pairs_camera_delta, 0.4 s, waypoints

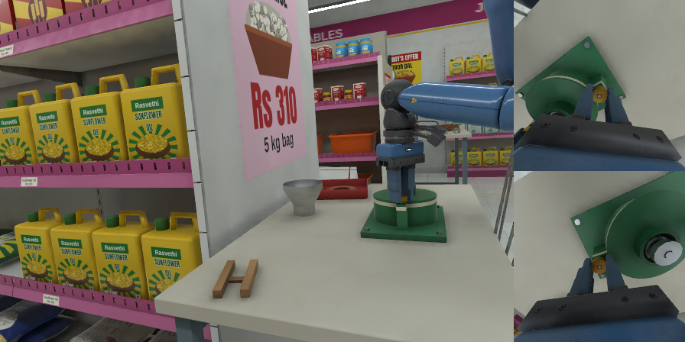R 409 25 988, 9 99 14, -59 17 -79, 25. L 331 57 824, 9 99 15, -93 14 -35, 25. Base. Camera 1140, -9 -99 -14

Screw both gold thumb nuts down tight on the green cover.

R: position x=+0 y=+0 z=+0 rotation rx=+4.6 ry=+50.5 rz=+7.4 grip=-11 | L: position x=+0 y=+0 z=+0 rotation rx=+4.1 ry=+50.5 rz=+7.5 grip=-11 | base forward=+0 left=+0 turn_left=+0.0
